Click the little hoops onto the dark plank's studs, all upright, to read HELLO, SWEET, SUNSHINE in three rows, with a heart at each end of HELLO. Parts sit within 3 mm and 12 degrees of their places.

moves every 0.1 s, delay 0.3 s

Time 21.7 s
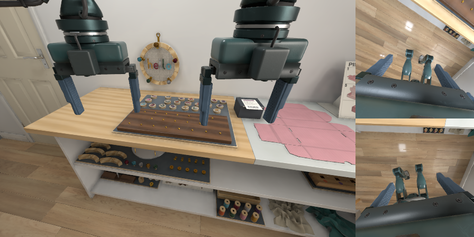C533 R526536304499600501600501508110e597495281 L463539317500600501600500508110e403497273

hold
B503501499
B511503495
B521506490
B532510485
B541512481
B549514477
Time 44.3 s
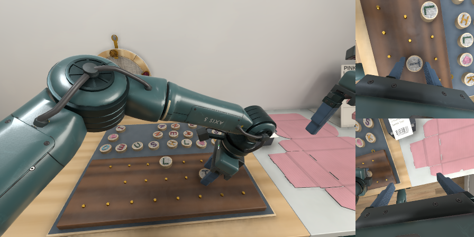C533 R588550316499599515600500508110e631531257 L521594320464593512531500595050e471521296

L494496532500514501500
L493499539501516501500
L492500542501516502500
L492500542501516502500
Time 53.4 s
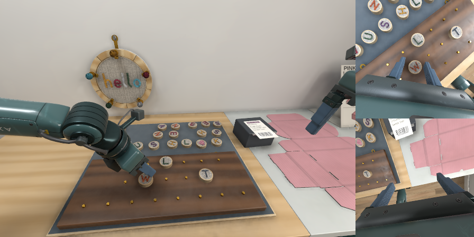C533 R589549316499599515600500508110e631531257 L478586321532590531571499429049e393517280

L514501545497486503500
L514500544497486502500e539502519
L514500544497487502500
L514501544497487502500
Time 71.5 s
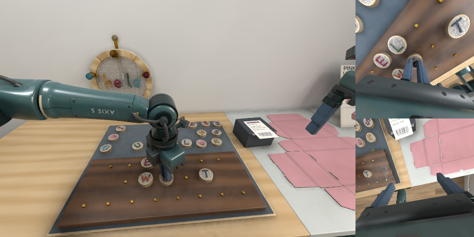C533 R589549316499599515600500508110e631531257 L492593318500600501563501423013e420525300

L500505499
L500495499499501500537
L500493499
L500495500500500500500
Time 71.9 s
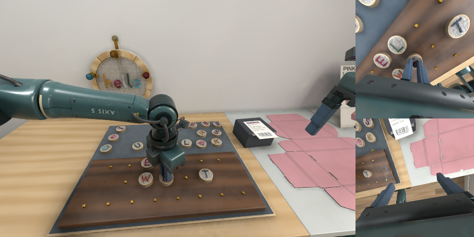C533 R589550316499599515600500508110e631531257 L492593318500600501563501423013e420524300

L500499500
hold
hold
hold
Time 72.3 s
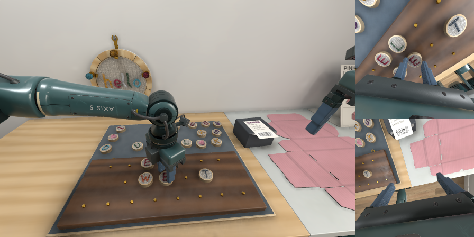C533 R588550316499599515600500508110e631531257 L492591317500600500563500422040e420524299

L500503500
L500507500
L500511500
L500512500
L500508500
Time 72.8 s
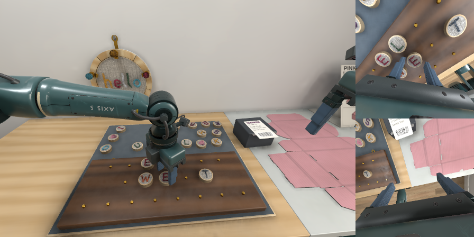C533 R588550316499599515600500508110e631531257 L492592317500600500563500422050e420524299

hold
hold
L500500500500500500481
hold
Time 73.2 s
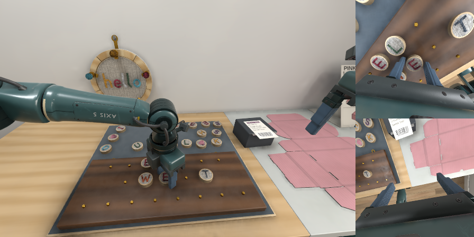C533 R588550316499599515600500508110e631531257 L492596317500600500563500422050e420526300

hold
hold
hold
hold
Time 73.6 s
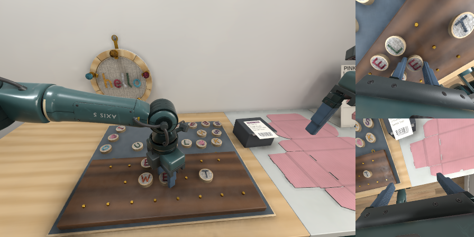C533 R589550316499599515600500508110e631531257 L492596317500600500563500422041e420526300

hold
L500498499
L500497500
hold
hold
L500497500500500500510
L501497500500500500509
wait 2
L499493500
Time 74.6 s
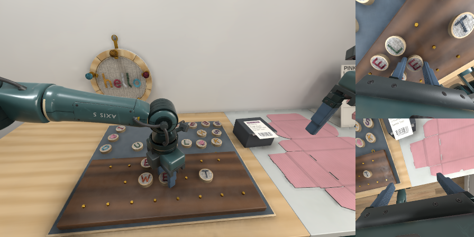C533 R589550316499599515600500508110e631531257 L492596317500600500563500422047e420526300

L499479500
L498475507500497499500
L496483519501491499500e498491496
L493493533502487498500e500497499
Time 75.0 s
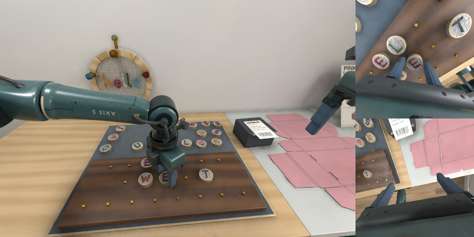C533 R588550316499599515600500508110e631531257 L491593317500600500563500422050e420525299

L491498543502485498500e501502501
L489501549502484498500
L489501551502483498500
L489501551503484499500
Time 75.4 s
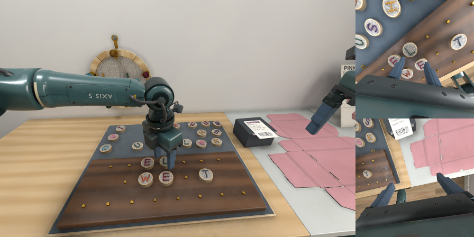C533 R588550316499599515600500508110e631531257 L489586327502600502574500432050e419522298

L489501552504484499500
L489502551503484499500
L488504551503483499500
L490507545504484500500
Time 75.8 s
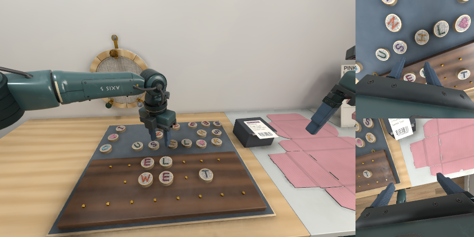C533 R589549316499599515600500508110e631531257 L484586350504600506588500453050e422525300

L492509535504486500500
L495507522503490500500
L498504509501495500500
hold
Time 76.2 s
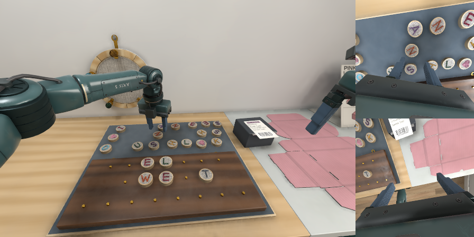C533 R588549316499599515600500508110e631531257 L479588370503599511597500475050e432530304

L501500500
hold
hold
hold
hold
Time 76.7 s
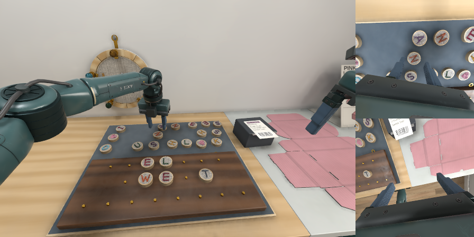C533 R588549316499599515600500508110e631531257 L478590374502599512598500482050e436533305

L500512500
L499524499
L499526499
L499520500
L500511500
hold
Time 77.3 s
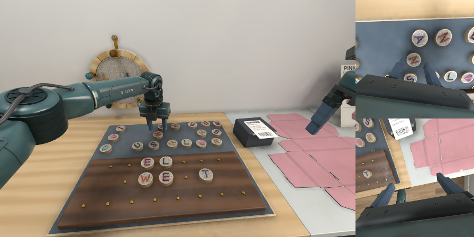C533 R588550316499599515600500508110e631531257 L478595374502599512598500482050e436535305

hold
L500500500500500500481
hold
hold
hold
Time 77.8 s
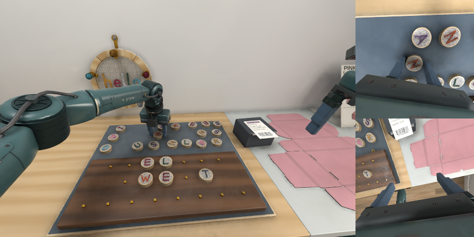C533 R588550316499599515600500508110e631531257 L478600374502599512598500482050e435538305

hold
hold
L500497500
L500485500
L499473498500499500500
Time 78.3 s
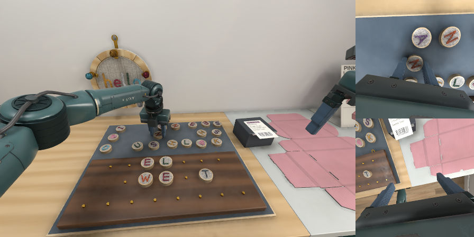C533 R589550316499599515600500508110e631531257 L478600374502599512598500482041e435538305

L498470489500494500500e489477495
L497474479500488500500
L495482470500484500500
L494489462500481500500
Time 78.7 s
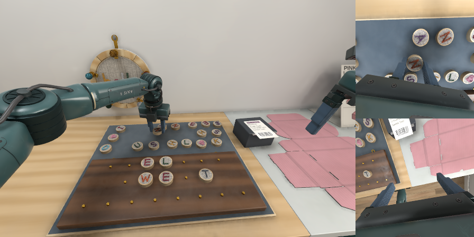C533 R588550316499599515600500508110e631531257 L478592373502599513599500484041e435535305

L494496459499481500500
L495499459499481500500
L495500459499481500500
L494500459500481500500e482485488
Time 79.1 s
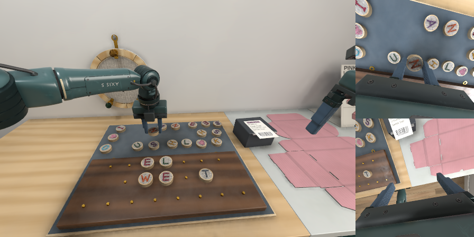C533 R589549316499599515600500508110e631531257 L476585359499599514600500509041e424524301

L494500459500481500500e485485488
L495500459499481500500e487486488
L495500460499481500500
L494500459499481500500
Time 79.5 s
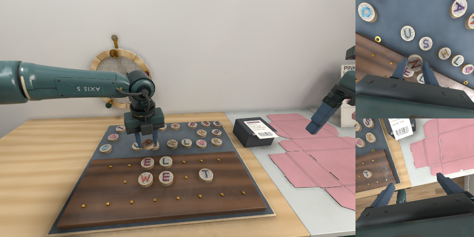C533 R589549316499599515600500508110e631531257 L474585341495599513593500537041e415518295

L494500459500481500500
L495500459500481500500
L495500459499481500500
L495499461499481500500e496488490
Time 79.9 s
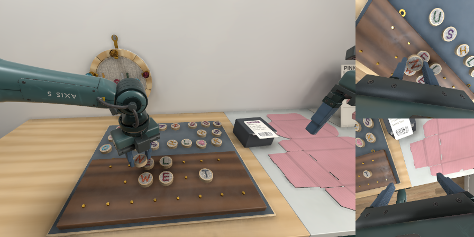C533 R589549316499599515600500508110e631531257 L471585323492599511579499562041e409513290

L496499468499483501500
L497500477500485501500
L498501488500491500500
hold
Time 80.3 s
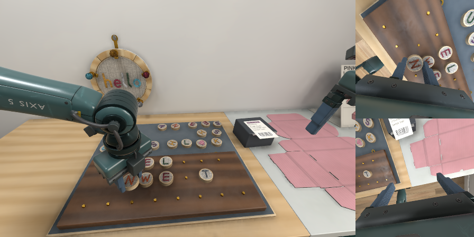C533 R588550316499599515600500508110e631531257 L469585305490599508558500582041e405508285

hold
hold
hold
hold
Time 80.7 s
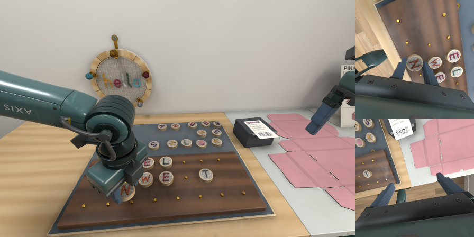C533 R589550316499599515600500508110e631531257 L468586301489599506549500587041e405506284

hold
L504510499
L507520498
L505520498
L501514499
L500511499
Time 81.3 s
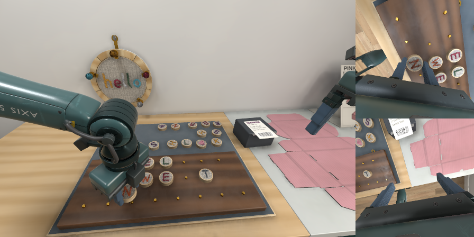C533 R589550316499599515600500508110e631531257 L470589301489599506549500587041e406507285

L500509500
L500510500
L500510500
L500510500
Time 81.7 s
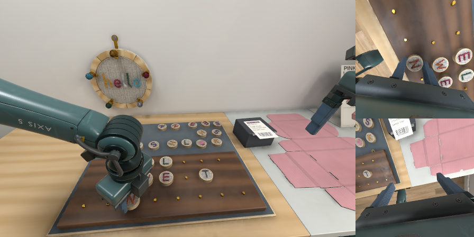C533 R589550316499599515600500508110e631531257 L470595300489599506549500587041e408510288

L500508500
L500501500
L500495500
L500494500e500495497
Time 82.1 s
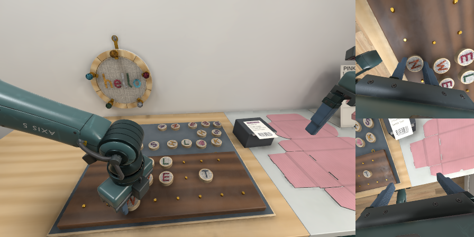C533 R588550316499599515600500508110e631531257 L470597300488599507549500587041e409511289

hold
hold
hold
L500497500501500500510
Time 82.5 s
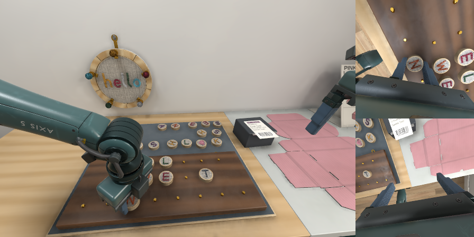C533 R589550316499599515600500508110e631531257 L470596300489599506549500587041e408511288

L500497500501500500509
hold
hold
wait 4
L500498500
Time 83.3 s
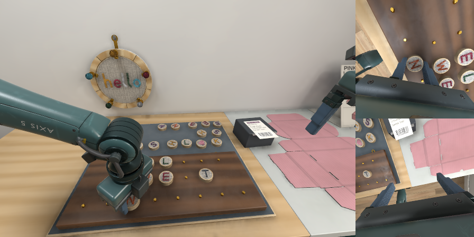C533 R588550316499599515600500508110e631531257 L470596300489599506549500587044e409510288

L500486500
L499475502
L492478510499495499500
L485490520499490499500
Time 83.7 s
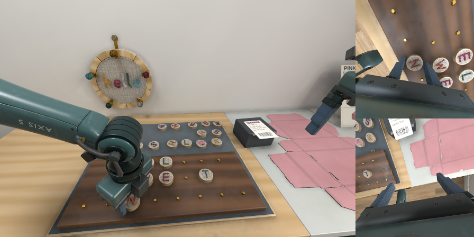C533 R589550316499599515600500508110e631531257 L470595300489599507549500587050e408510288

L477497529499487498500
L473500535499485498500e483508492
L470501538499484498500e486508494
L470500539499485498500e488509496
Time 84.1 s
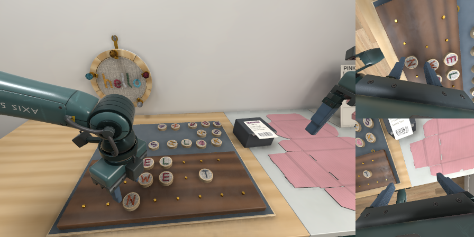C533 R589550316499599515600500508110e631531257 L467587305490599505542500591050e404508284

L470501539500485498500
L471501539500485498500
L471500539500485498500
L471501538501485498500
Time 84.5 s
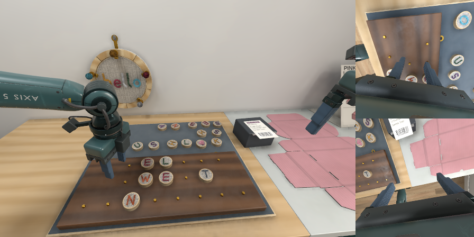C533 R588549316499599515600500508110e631531257 L454586321493600501520501598050e397512281

L471504539501485498500
L472507537501485498500
L477508530501486498500e505508508
L484508522501488498500
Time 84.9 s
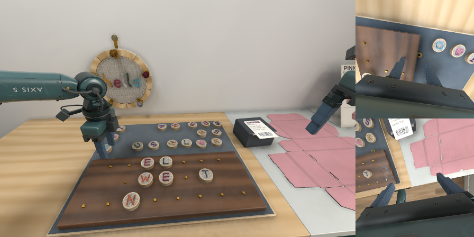C533 R588549316499599515600500508110e631531257 L441586338496600499497500600050e395517282

L493505512
L498502504500498500500
hold
hold
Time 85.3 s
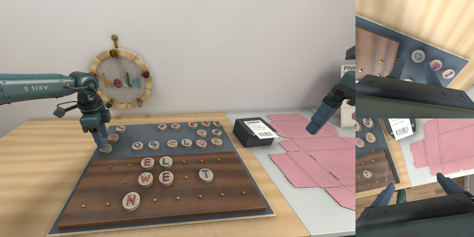C533 R589550316499599515600500508110e631531257 L431589351500600500476501597050e397521286

hold
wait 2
L500513501
L501525501
L500526501
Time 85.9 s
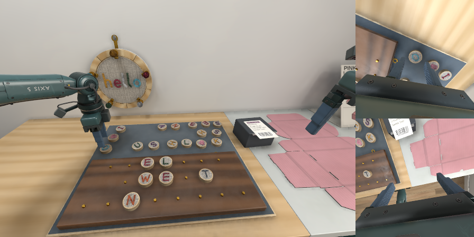C533 R589550316499599515600500508110e631531257 L430590352500600499475501597050e397522286

L500519500501500500480
L500511499
hold
hold
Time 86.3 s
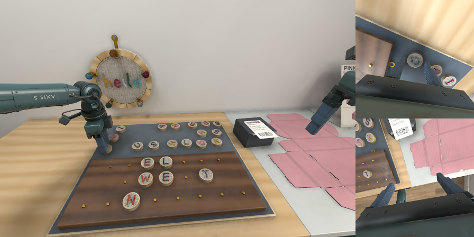C533 R589550316499599515600500508110e631531257 L431598353500600499474501597050e397525288

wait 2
L500498500
L500486500
L502473500500501500500
L511469499500508500500
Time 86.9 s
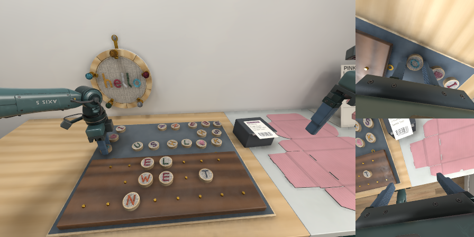C533 R588550316499599515600500508110e631531257 L431600353500600500474500597041e397526288

L521474497499517500500e510486502
L532483495499525500500
L538490494500530500500
L541495492500532499500
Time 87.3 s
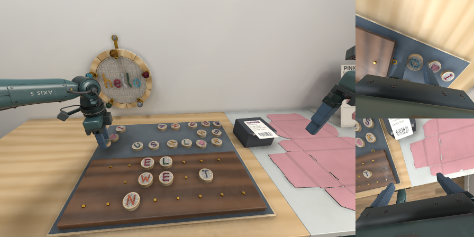C533 R589550316499599515600500508110e631531257 L432591352500600500479500598041e398523287

L542499492500533499500
L541500493500532500500
L542500493500533500500
L541500493500532499500e522499510
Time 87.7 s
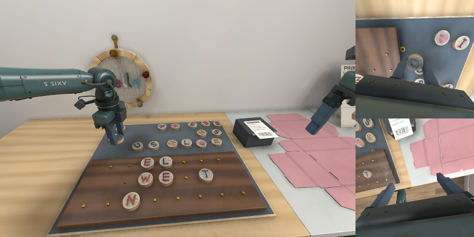C533 R588550316499599515600500508110e631531257 L448586350500600500522500597041e404520290

L541500493500532499500
L541499493500532499500
L541500493500533500500
L541500493500533500500
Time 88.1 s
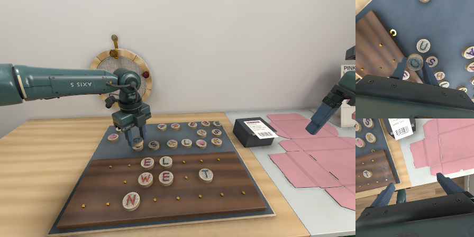C533 R588550316499599515600500508110e631531257 L466586346500600500566500575041e413520295

L541500493500532499500
L541500493500532499500
L541500493500532500500
L541500493500532500500
